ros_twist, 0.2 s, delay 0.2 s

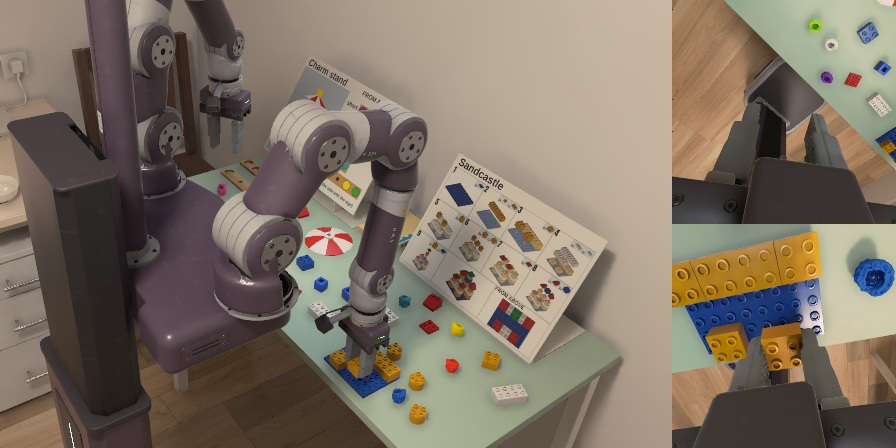R 300 -184 53, -1 0 -100, -1 -100 0, 30. L 274 283 325, 1 0 -100, 57 -82 0, 41. Base. Camera -396 -916 1057, 53 64 -56, 80 -60 7

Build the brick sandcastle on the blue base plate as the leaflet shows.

right_twist: {linear: {x: -0.003, y: -0.013, z: -0.002}, angular: {x: 0.00, y: 0.00, z: 0.03}}
right_gripper: {position: 0.000}
left_twist: {linear: {x: 0.001, y: -0.002, z: 0.001}, angular: {x: 0.00, y: 0.00, z: 0.00}}
left_gripper: {position: 0.041}
cmd_vel: {linear: {x: 0.000, y: 0.000}, angular: {z: 0.00}}
